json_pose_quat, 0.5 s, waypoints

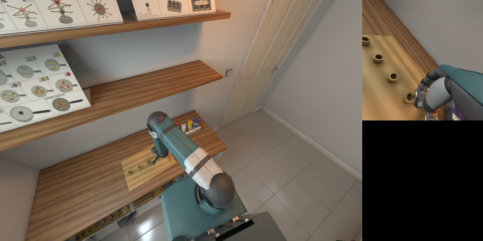R 502 201 82, 0 0 -100, 92 39 0, 25, tips 15 27 124, 21 66 125, 4 67 125. Base. Camera 13 148 1059, 61 -21 -76, -33 -94 0
{"arm": {"position": [0.502, 0.201, 0.082], "rotation": [0.001, 0.554, 0.833, 0.000], "gripper": 0.025, "thumb": [0.015, 0.027, 0.124], "index": [0.021, 0.066, 0.125], "middle": [0.004, 0.067, 0.125]}, "base": [0.000, 0.000, 0.000]}

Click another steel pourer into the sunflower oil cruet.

{"arm": {"position": [0.533, 0.108, 0.138], "rotation": [0.003, 0.634, 0.774, 0.000], "gripper": 0.010, "thumb": [0.016, 0.040, 0.120], "index": [0.020, 0.057, 0.123], "middle": [0.005, 0.063, 0.123]}}
